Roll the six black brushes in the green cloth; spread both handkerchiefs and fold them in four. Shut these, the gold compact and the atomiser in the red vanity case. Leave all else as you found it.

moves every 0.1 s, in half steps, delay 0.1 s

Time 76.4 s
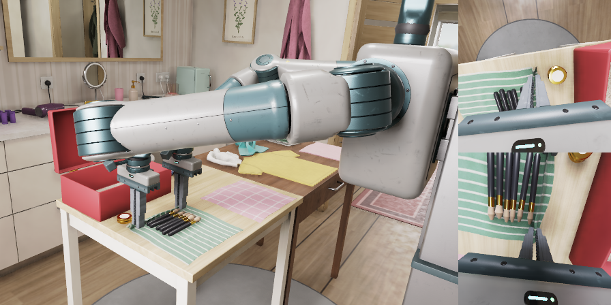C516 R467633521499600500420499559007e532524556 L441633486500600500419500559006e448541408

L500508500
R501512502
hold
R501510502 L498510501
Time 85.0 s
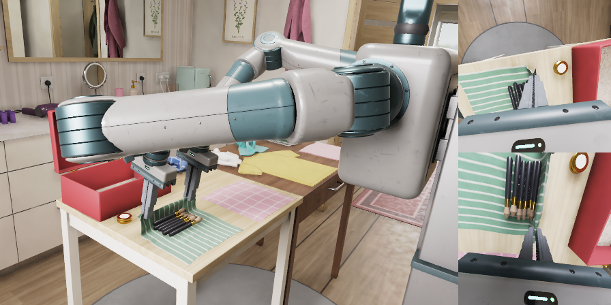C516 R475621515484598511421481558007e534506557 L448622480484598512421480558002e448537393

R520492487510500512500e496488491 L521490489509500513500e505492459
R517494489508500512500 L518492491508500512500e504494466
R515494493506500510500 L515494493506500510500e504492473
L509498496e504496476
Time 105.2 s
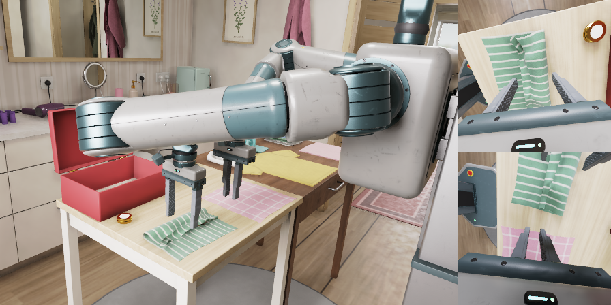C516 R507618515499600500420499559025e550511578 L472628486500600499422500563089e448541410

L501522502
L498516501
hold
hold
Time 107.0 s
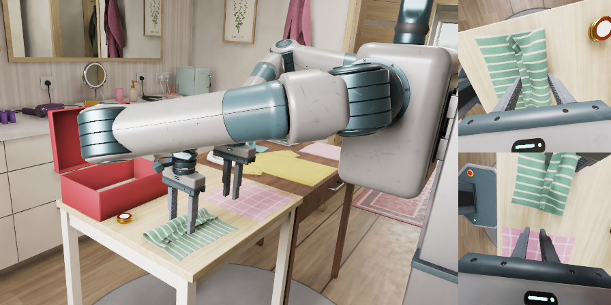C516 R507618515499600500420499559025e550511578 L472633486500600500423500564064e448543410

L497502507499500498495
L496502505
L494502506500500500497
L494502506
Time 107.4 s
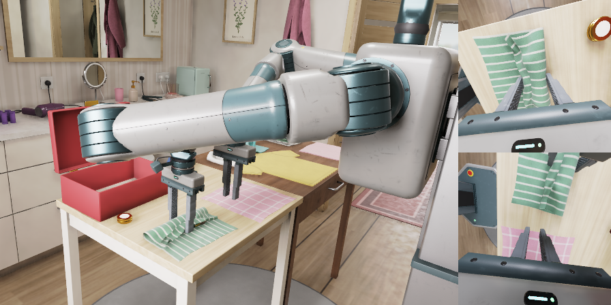C516 R507618515499600500420499559025e550511578 L471633486500600500423500564056e448543410

L494502506498500501494
L494504506
L494504506500500500497
L494504506
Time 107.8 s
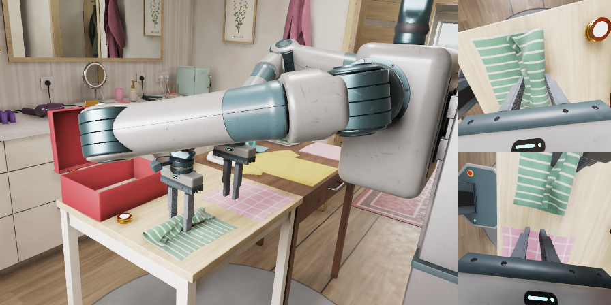C516 R507618515499600500420499559025e550511578 L471633487500600499423500564048e449543411

L494502506500500500495
L495502508
L495502508
hold
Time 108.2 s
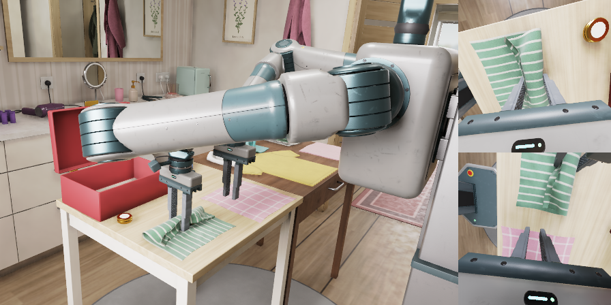C516 R507618515499600500420499559025e550511578 L470633488500600499423500564043e449543411

hold
hold
hold
hold
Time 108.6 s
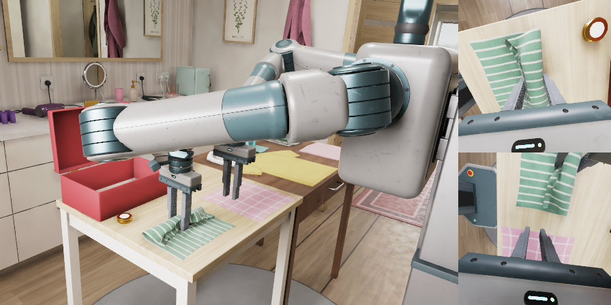C516 R507618515499600500420499559025e550511578 L469633488500600499423500564043e449543412

hold
hold
hold
hold
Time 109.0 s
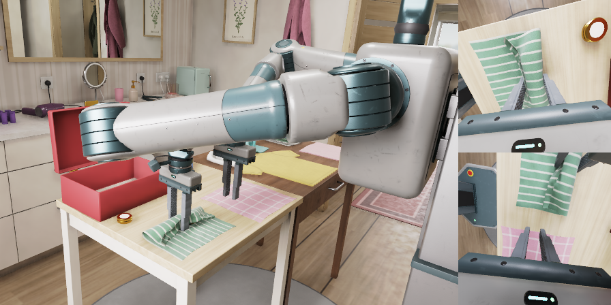C516 R507618515499600500420499559025e550511578 L469633488500600499423500564043e449543412

hold
hold
hold
L501502502500500500507
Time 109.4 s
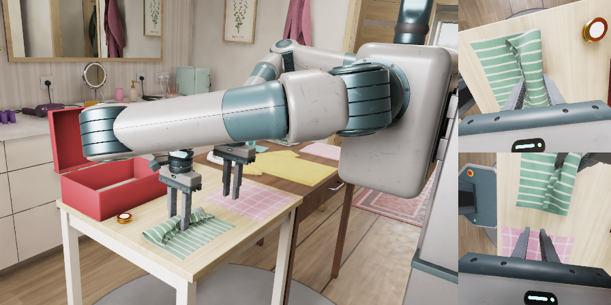C516 R507618515499600500420499559025e550511578 L469633488500600499423500564043e449543412

hold
hold
L499504503
R499502503499498498500 L499500503
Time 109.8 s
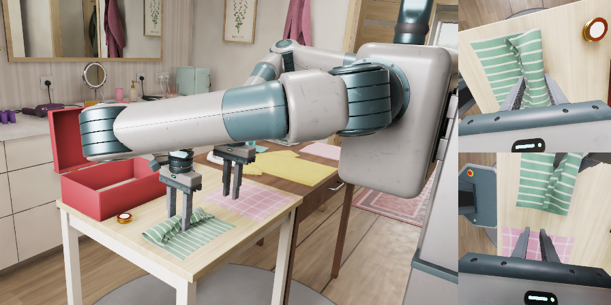C516 R507618515499600500420499559025e550511578 L470633488500600500423500564050e449543412

R499502503499496498500 L499494503
R499504503500492500500 L499482503
R501504502500488500500 L501472502
R500504500500484500500 L501464502
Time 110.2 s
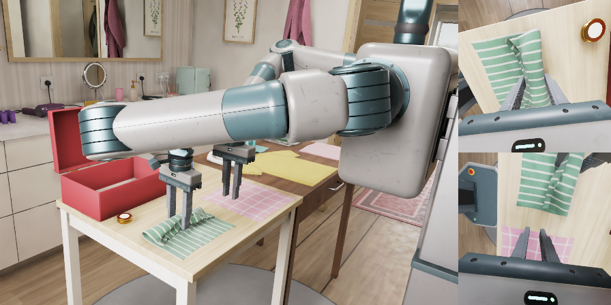C516 R507618515500600500418500557025e550511578 L469631488500600500423500564050e448543411

R502502499500482500500 L501460502e494466490
R501502497500480500500 L500460500500498500500
R502504492499478498500 L501464494500492500500
R502504489499474498500e481490479 L503470486500484500496
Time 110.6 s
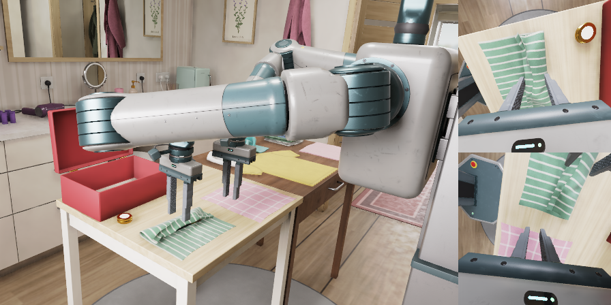C516 R508618514500600500412500548025e549511577 L469624488500600500422500563050e448538411

R503504486500470500500 L503482475500472500500
R501504487500466500500 L503490467500462500497
R503504486500462500500 L504498462500456500500
R501504487500462500500 L506500461499452498496
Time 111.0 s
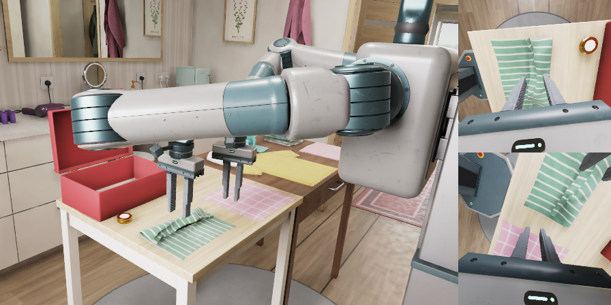C516 R508618512500600500405500532025e548510575 L470620484500600500413500550043e447536407

R503504486500462500500 L507502460499452498500
R504506483500462500500 L507502460499452498497
R504506483500462500500 L506502458500452500500
R503506482500462500500 L505500459500452500497
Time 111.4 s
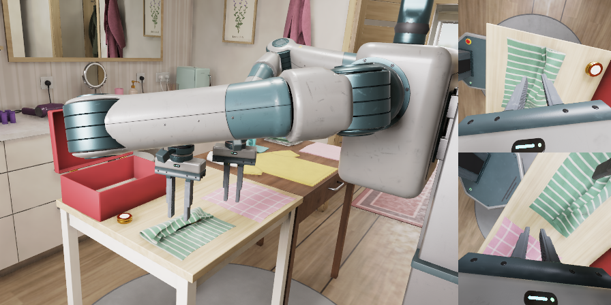C516 R508618509500600500401500511025e546510574 L471620476500600500403500524036e447537400

R503504482499464498500 L505500459500452500500
R504504481499462498500 L506500461500454500497e505492449
R504506481499462498500 L506502461500454500500
R504506483498462501500 L506502461499454498496
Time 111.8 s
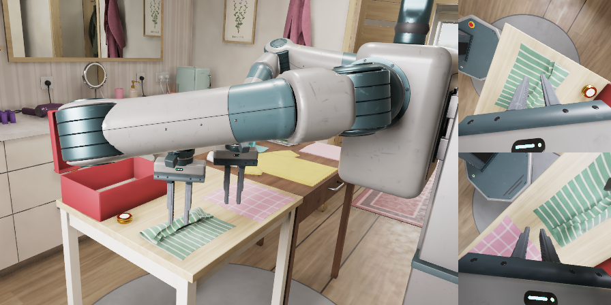C516 R509619505501600500401501489025e544510572 L472620469499600500400499497030e448538392

R504506483498464501500e482490476 L506502461499452498500
R503508482498462501500 L507504460499452498500
R503510482500462500500 L509506463500452500500
R503512479500460500500 L512510466500452500500
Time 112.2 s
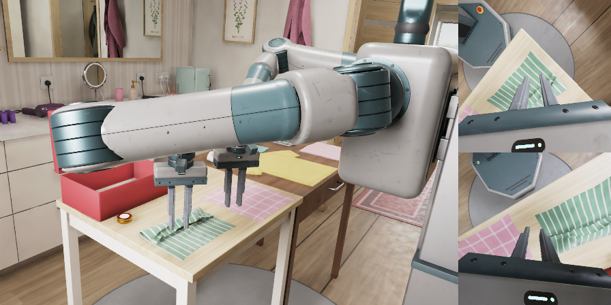C516 R509619502500600500405500467025e542510569 L473620462500600500405500470026e449538385

R502514477500456500500 L514514470500452500500
R504516476500454500500 L518516472499454498497
R503520475500454500500 L519520474500454500500
R503522475500454500497 L522520474500454500500
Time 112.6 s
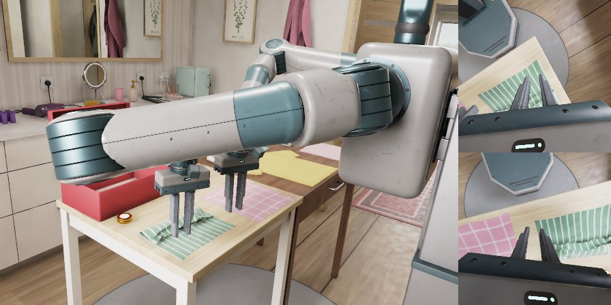C516 R510621498500600500417501445025e539511566 L475621457500600500416500445023e451540380

R501522476499452498500 L522522474500452500500
R502520477499456498500 L521520477500456500500
R501518480500462500500 L517518482499462498500
R501514487498474501500 L511514488499474498500
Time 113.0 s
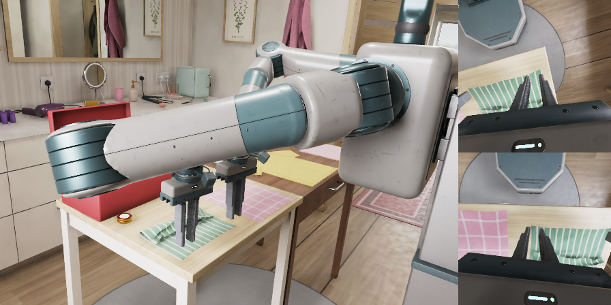C516 R510624493501600500434501425022e536513562 L479624452499600500434500425023e452543376

Le504494481
L504506500500494500500
R500504500500498500500
hold
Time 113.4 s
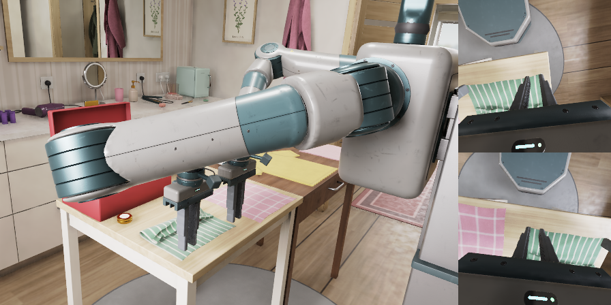C516 R510625492500600500441500420022e535515561 L480626451500600500441500420023e453544375

hold
R499508503 L498506501
R498512504 L497512502
R498520504 L496520500
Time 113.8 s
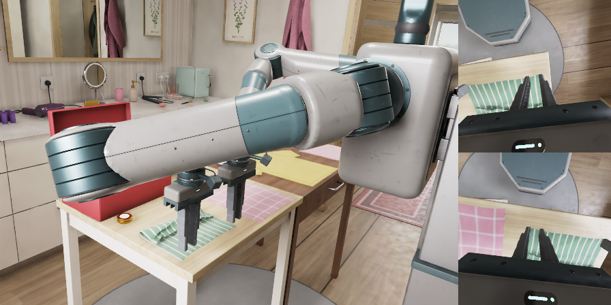C516 R510626492501600500441501419022e535515561 L480626451500600500441500419023e453544375

R498524504e490506485 L493526500
R498528504 L493530500
R496530505 L494530499
R498526504 L494526499
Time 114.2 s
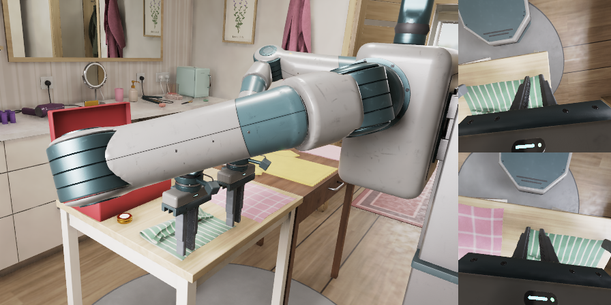C516 R510629492501600500441501419022e535517560 L479630450500600500441500419023e453545374

R498522504 L496522500
hold
hold
hold
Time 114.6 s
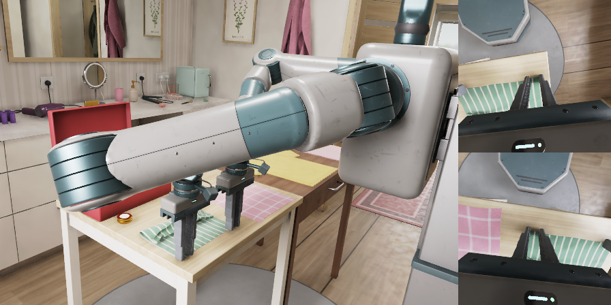C516 R510632492501600500441501419022e534519560 L478633450500600500441500419023e454547374

hold
R499504503 L499504503
R499506503 L499506503
R499508503 L499508503
R499510503 L501508502
R499510503 L501508502500500500497
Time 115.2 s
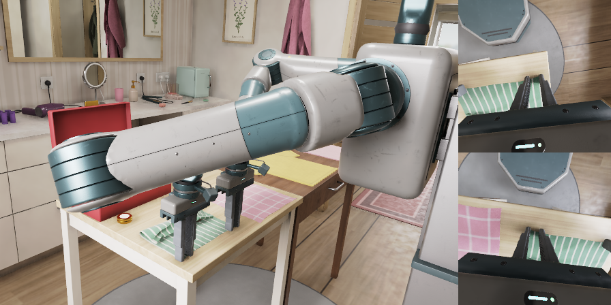C516 R510633492500600500441501419022e534520560 L478633450499600500441500419023e454547374

L499510503500500500509
R499510503500500500495 L499508503499500498497
R498508501 L500508504
R497508499499500498494 L500508504499500498495
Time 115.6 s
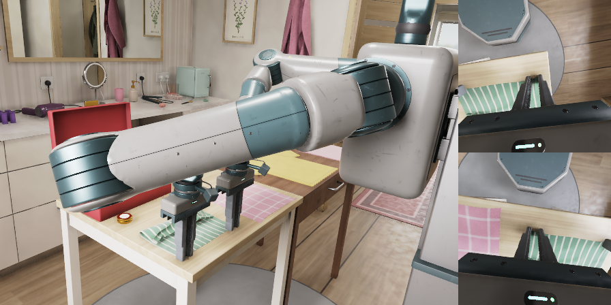C516 R509633492500600500441500419017e534520560 L478633450499600500441500419018e454547374

R497508499 L503508505500500500500
R498508497499500498494 L504508507500500500493
R497508495500500500494 L505508508500500500493
R498508497 L504508507
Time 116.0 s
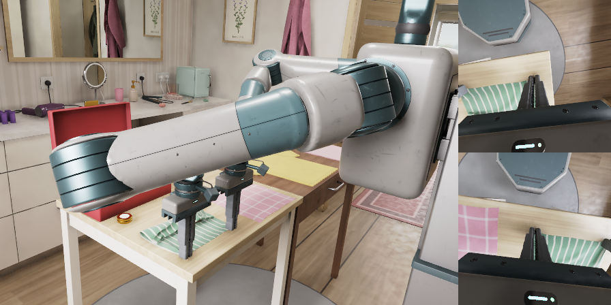C516 R509633491500600500441500419004e534520559 L479633451500600501440500420004e454548374

hold
R500508500501500497495
L501508502500500500495
hold
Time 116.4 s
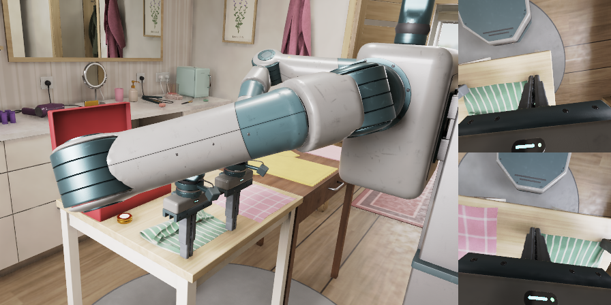C516 R508633491500600500441500419002e533520558 L479633452500600501441500420002e454548375

hold
hold
R499504503 L499502503496500498500
R498496504497500499500 L498496504
R496486505496500498500 L496486505495500496500
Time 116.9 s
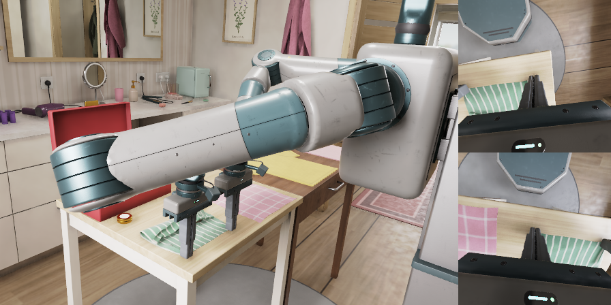C516 R508633491501600500441501419002e533520558 L480633452500600501441500420002e454548375

R495476508495500496500 L494474506495500496500
R495470508495502496500 L494468506496500493500
R494470509496502493500 L493468507496500493500
R490468511496500493500 L491468508493500493500
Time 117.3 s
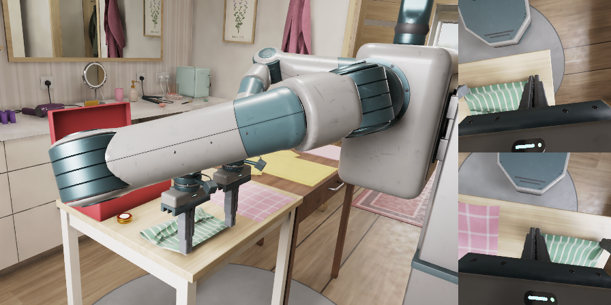C516 R508629491502600498441500419002e535518560 L479629452502600498441500420002e453546377

R488466510495500492500 L488466510493500493500
R485466514492500491500 L484464512492500491500
R484464515491500489500 L483464514491500489500
R480464517492500488500 L479464516491500489500
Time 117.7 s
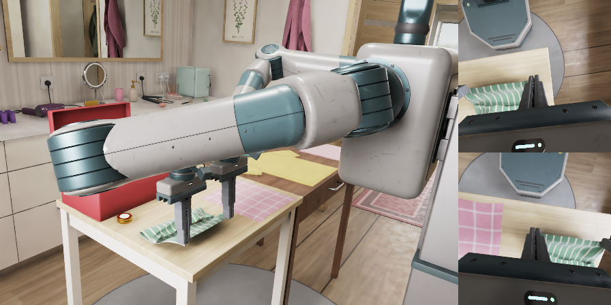C516 R506623492506600495441500420002e536515563 L477624454507600495441500420002e451543379

R479466519492500488500 L478466517491500489500
R477468520492500488500 L476468518491500489500
R475472521492500488500 L475470521491500489500
R474474522491500489500 L474474522491500489500
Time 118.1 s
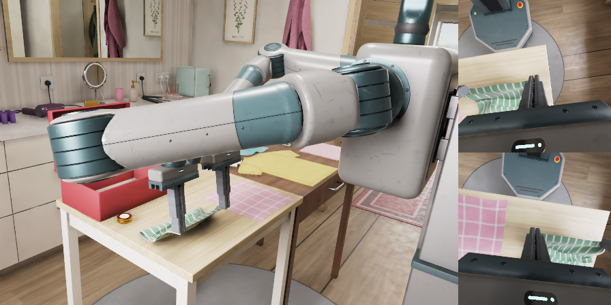C516 R502617495513599490441500420002e538514565 L474617456513599490441500420002e450540383

R472478523491500489500 L470476524491500489500
R470480527490500488500 L469480525490500488500
R470484527491500487500 L469482525490500488500
R467486526491500487500e488506484 L467486526490500488500e492482529
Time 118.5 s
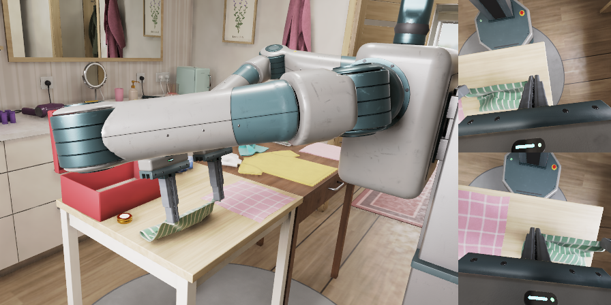C516 R498612498519597485441499420002e539516567 L469613460520597485441500420002e449538388

R467490526492500488500 L465488527491500489500
R465492527492500488500 L464492525491500489500
R467496526492500488500 L466496524491500489500
R467500526492500488500 L467498526491500489500
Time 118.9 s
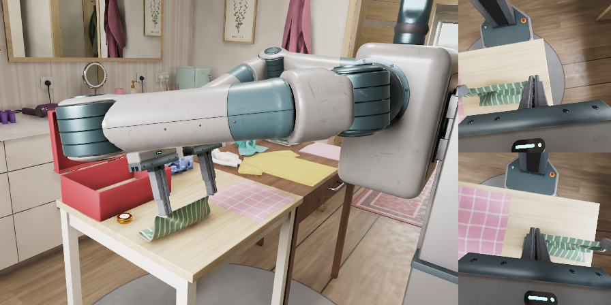C516 R492610502526594480441500420002e538518566 L464610464527594480441500420002e447536395

R469502525491500489500 L469502525491500489500
R471506526491500489500 L469504525491500489500
R471508526492500488500 L470508524491500489500
R472512523492500488500 L472512523491500489500
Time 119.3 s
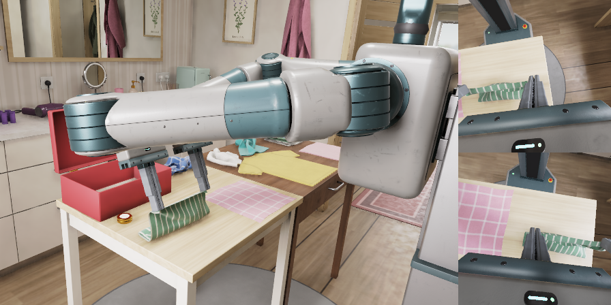C516 R487609506532591475441499420002e537523563 L458610468533591475441500419002e447537403

R474514522494500490500 L472514520492500491500
R476516518494500490500 L476516518492500491500
R479518519494500490500 L478516517492500491500
R480520517494500490500 L479520516492500491500
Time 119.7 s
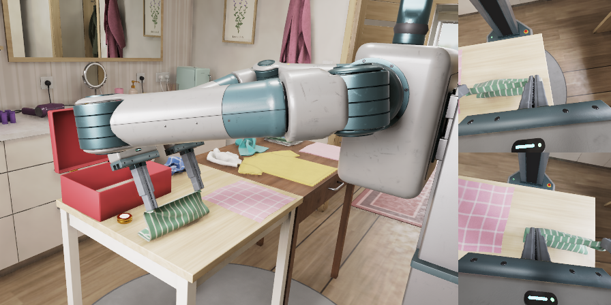C516 R482611510538588471440500420002e533528558 L454612471539587471441500419002e448539411

R482522516494500490500 L480520517493500493500
R482522516495500492500 L482522516496500493500
R484524515 L483522514497500495500
R487524513498500497500 L486524511497500495500
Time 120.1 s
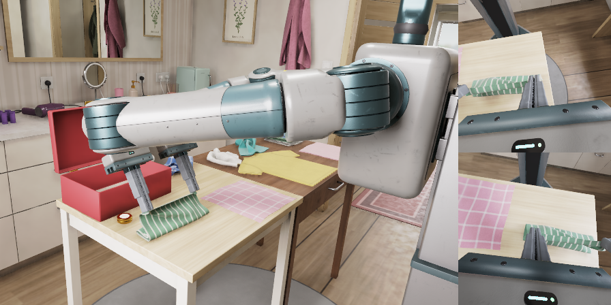C516 R479614512543584467440500420002e530534551 L450615474544584468441500419002e449541419

R489526512498500497500 L488524510
R490526511 L488526510496502498500
R490526511498500497500 L489526509496502498500
R492526510 L491526508
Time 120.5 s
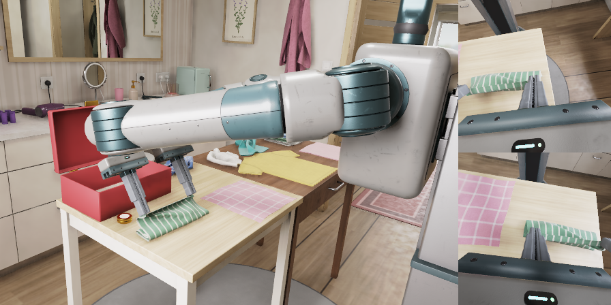C516 R476618514545582466440499420002e528539544 L448618475546582467441500419002e450544424

R493526507 L493526507
R494526506 L492526505
R498524504 L493524504
R499520506 L496520505
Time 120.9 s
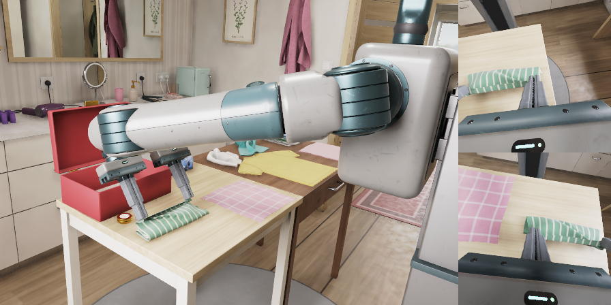C516 R475622515546581465440499420002e526544536 L446622476547581465441500420002e452546428

R500516504 L498516504
hold
R501506502
hold
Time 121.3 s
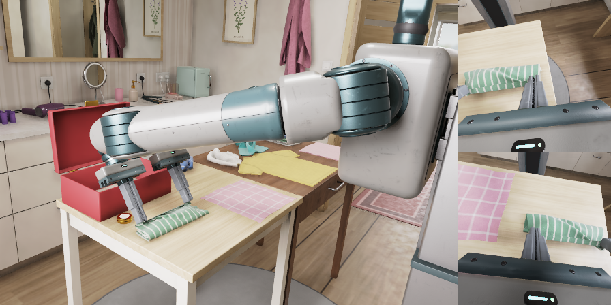C516 R474625516546582465440499420002e525547531 L446625477547581465440500420002e452547430

hold
hold
hold
hold
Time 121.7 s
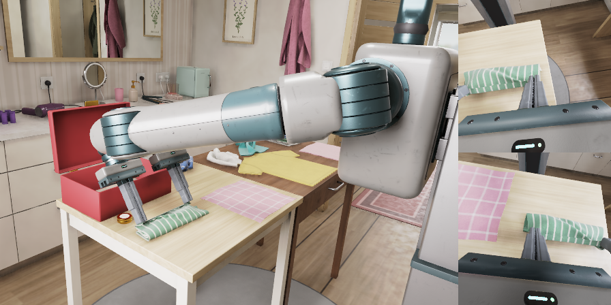C516 R474625516546582465440500420002e524547530 L446625477547581465440500420002e452547430

hold
R506500501
hold
hold
